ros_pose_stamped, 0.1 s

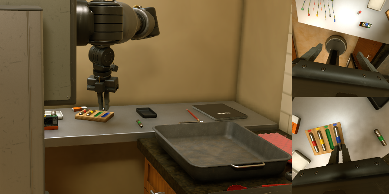R 633 -395 56, 14 -9 -99, -53 -85 0, 12. L 458 -8 313, 0 0 -100, 0 -100 0, 110. Camera -1141 8 537, 93 -30 -23, -30 -95 4
right_pose: {position: {x: 0.6330, y: -0.3951, z: 0.0561}, orientation: {x: 0.958, y: -0.276, z: 0.081, w: 0.025}}
right_gripper: {position: 0.0117}
left_pose: {position: {x: 0.4577, y: -0.0079, z: 0.3127}, orientation: {x: -1.000, y: 0.000, z: 0.000, w: 0.000}}
left_gripper: {position: 0.1100}

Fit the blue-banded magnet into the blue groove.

right_pose: {position: {x: 0.6350, y: -0.3923, z: 0.0539}, orientation: {x: 0.956, y: -0.281, z: 0.085, w: 0.025}}
right_gripper: {position: 0.0000}
left_pose: {position: {x: 0.4573, y: -0.0088, z: 0.3126}, orientation: {x: -1.000, y: 0.000, z: 0.000, w: 0.000}}
